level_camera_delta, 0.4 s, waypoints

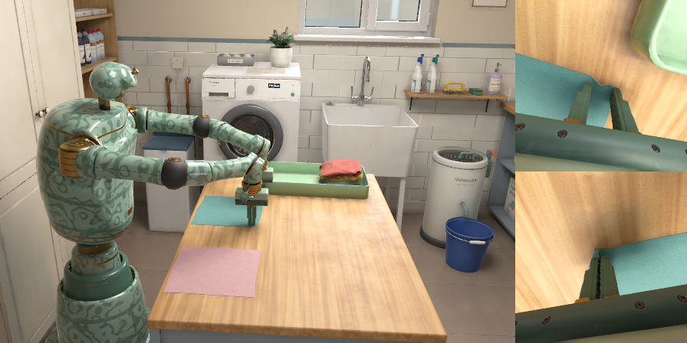R -10 765 1498, 0 100 1, -100 0 6, 2. L 13 764 1701, 1 100 -1, 100 -1 -8, 27. Base. Camera 778, 0 36 93, 100 -1 0

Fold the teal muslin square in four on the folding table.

R500504500500500500502 L495503500500500500490 B500500500
